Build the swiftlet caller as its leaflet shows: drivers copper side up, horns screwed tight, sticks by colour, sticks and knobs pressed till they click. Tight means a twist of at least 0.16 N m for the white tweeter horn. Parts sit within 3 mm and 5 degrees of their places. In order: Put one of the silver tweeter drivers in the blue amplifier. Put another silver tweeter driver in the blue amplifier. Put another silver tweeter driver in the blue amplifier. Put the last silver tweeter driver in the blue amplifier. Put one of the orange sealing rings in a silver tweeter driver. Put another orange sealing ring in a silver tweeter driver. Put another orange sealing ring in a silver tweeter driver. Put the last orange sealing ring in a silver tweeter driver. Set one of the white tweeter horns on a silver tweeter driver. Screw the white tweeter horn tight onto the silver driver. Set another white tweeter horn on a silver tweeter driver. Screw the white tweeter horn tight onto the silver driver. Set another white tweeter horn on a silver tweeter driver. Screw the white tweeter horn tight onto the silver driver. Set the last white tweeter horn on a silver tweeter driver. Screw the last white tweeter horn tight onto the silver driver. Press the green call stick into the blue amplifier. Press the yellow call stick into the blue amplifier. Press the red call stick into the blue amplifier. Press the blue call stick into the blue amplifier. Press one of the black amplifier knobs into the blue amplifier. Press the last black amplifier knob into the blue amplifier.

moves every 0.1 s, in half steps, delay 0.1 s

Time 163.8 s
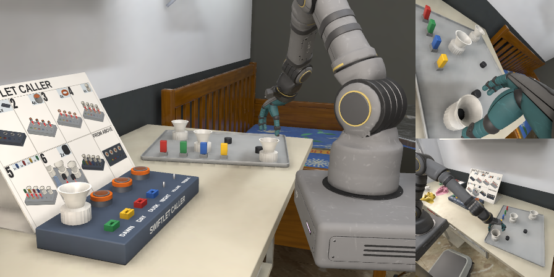C514 R547570577500600500463500593071t513498604i520581605m505581605e556476491

R498510501
R498522501
R500532500
R500534500t500503500i500497500m500497500
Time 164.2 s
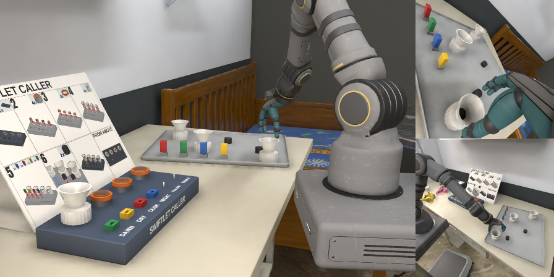C514 R547572577500600500463500593071t513498604i520581605m505581605e556477492

R500530500t500505500i500494500m500495500
R498524501t500505500m500495500
Rt500505500i500495500m500495500
Rt500505500i500495500m500495500
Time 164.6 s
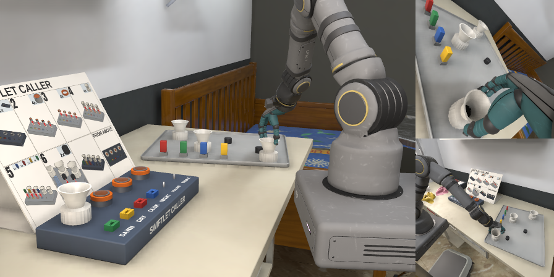C514 R547577578500600500463500593061t513502604i520576605m505577605e556479495

Rt500505500i500494500m500495500
Rt500505500i500495500m500495500
Rt500499500i500500501m500495500
Rt500501500i500499500m500499500
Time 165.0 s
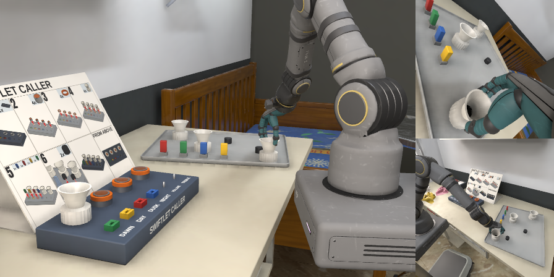C514 R547577578500600500463500593054t513505604i520572605m505571605e556479495

Rt500506500i500497500m500499500
R496496497t500511500i500495500m500498500
R491476491500494500500
R480454476500484500500i499495500m500496499
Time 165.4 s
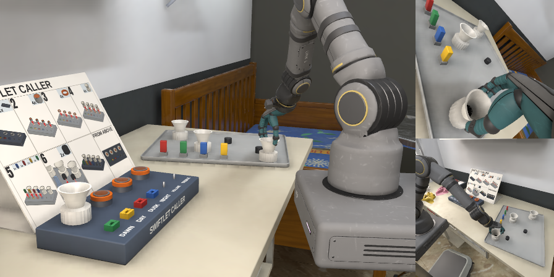C514 R547577577500600500463500593052t513506604i520571606m505571605e556479495

R455440449500464500500m500495499
R430442420498444501500t501508500
R411452398498428501500
R402464385498420501500
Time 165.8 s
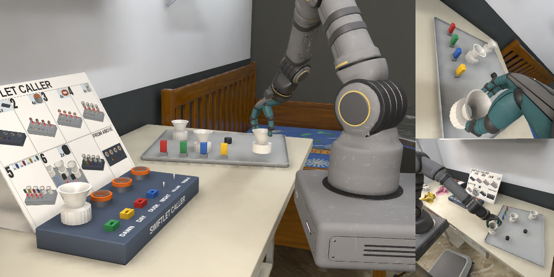C514 R539568569500600500443500582052t513507605i520571606m505571605e559474488

R397474381500416500500
R394480380500414500500
R394482380500412500500
R394482380498412501500
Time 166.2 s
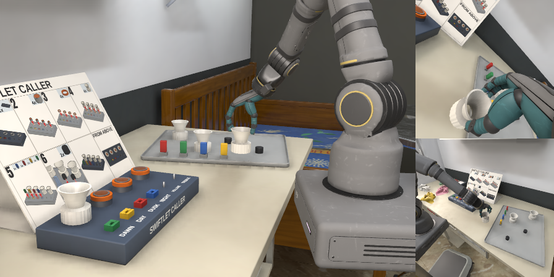C514 R522563550500600501412500547052t513507605i520571606m505571605e562470480

R394482380497412499500
R394484380497414499500
R394484380498414501500
R393484378498414501500
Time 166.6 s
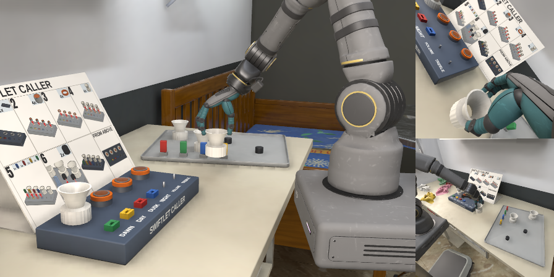C514 R504560530500600501400500499052t513507605i520571606m505571605e561469477

R394482380498414501500
R394482380500414500500
R395482382500414500500
R397484381500414500500
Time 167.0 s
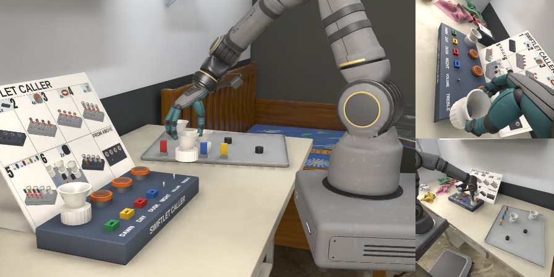C514 R486557510500600501413500451052t513507605i520571606m505571605e555471476

R397484381498416501500
R397484381498416501500t499509500m500496500
R397486381498416501500
R396490383498416501500
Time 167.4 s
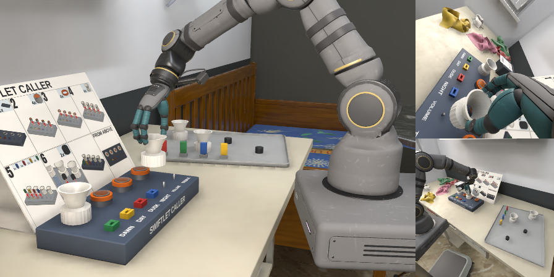C514 R469555491500600500447500415052t513507605i520571606m505571605e544476477

R400500386500418500500
R406512394500424500500
R429528418499442503500
R452538444499462503500
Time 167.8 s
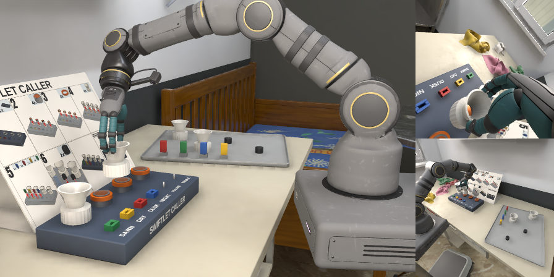C514 R452555472501600500491500400052t512507605i520571606m505571605e527491477

R476532472499480503500
R489518488
hold
hold
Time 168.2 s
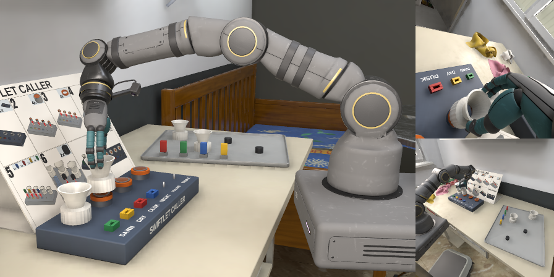C514 R447560466500600500504500400052t512507605i520571606m505571605e519503475

Rt501509499
hold
hold
hold
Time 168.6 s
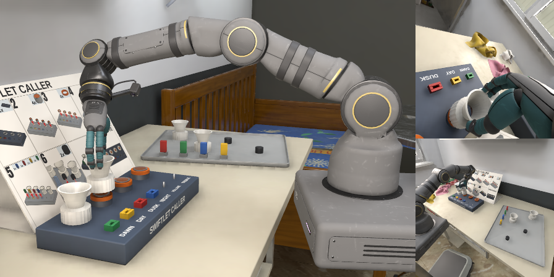C514 R447560466500600500504500400051t512507604i520571606m505571605e519503475

R502498504
hold
hold
hold
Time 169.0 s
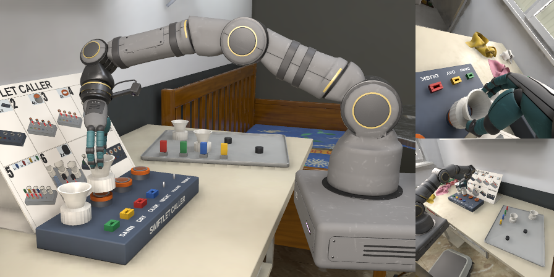C514 R447560467500600500504500400051t512507604i520571606m505571605e519503475

R500498500
hold
hold
R497502499
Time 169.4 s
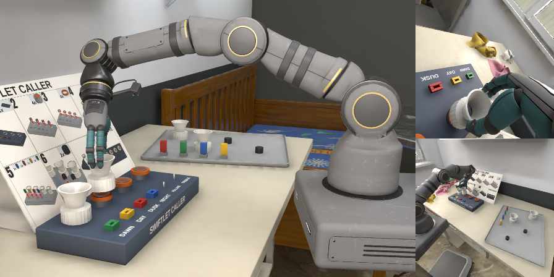C514 R447560467500600500504500400051t512507604i520571606m505571605e519503475

R497506499
R497510499
R500512500
R500514500
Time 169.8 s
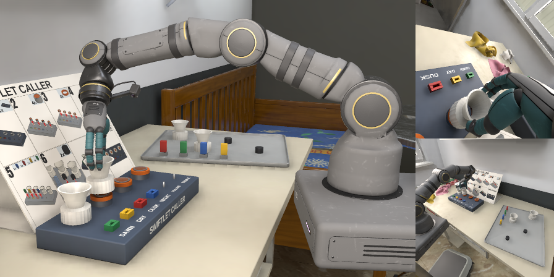C514 R447561466500600500504500400051t512507604i520571606m505571605e518504475

R500514500
R500514500
R500514500
R501514502
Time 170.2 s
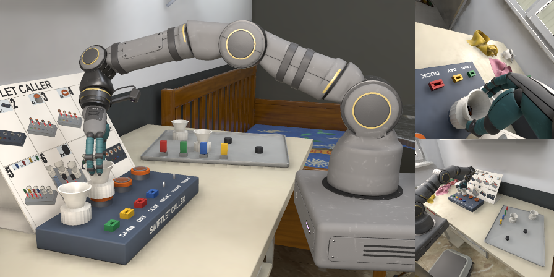C514 R447564466500600500504500400051t512507604i520571606m505571605e518504475

R501512502t502508500m500496499
R501510502
R500508500
hold
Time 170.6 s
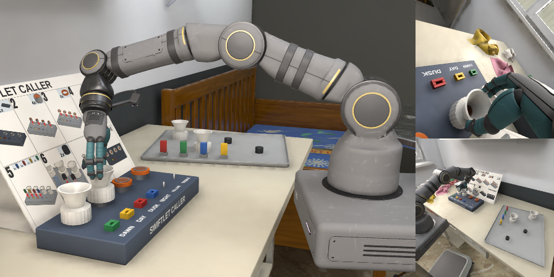C514 R447566467500600500504500400052t514507604i520571606m505570605e518505475

R500502500t500509500i500495500m500496500
Rt499508500i500495500m500495500
hold
Rm500495499
